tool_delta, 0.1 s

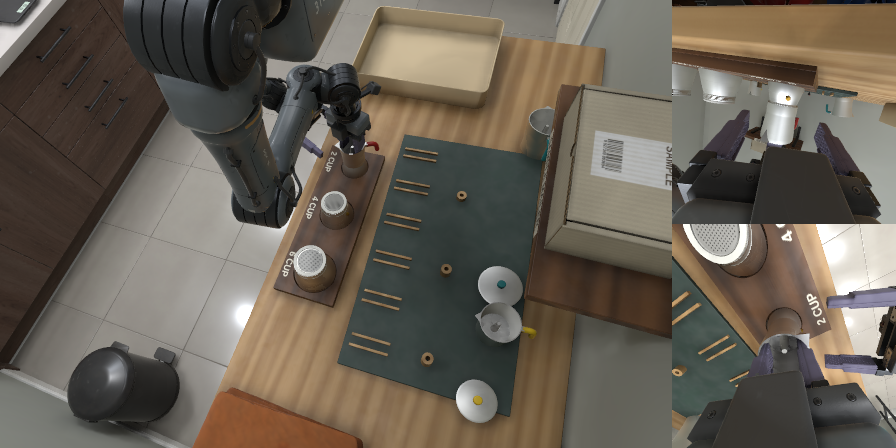R -69 853 645, 0 100 1, -80 0 60, 36. L -128 890 697, 74 27 -61, 63 1 78, 94. Base. Camera 970, -12 89 44, 99 13 0

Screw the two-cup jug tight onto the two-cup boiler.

R501500503501501538490 L501496504500501501500 B500500500
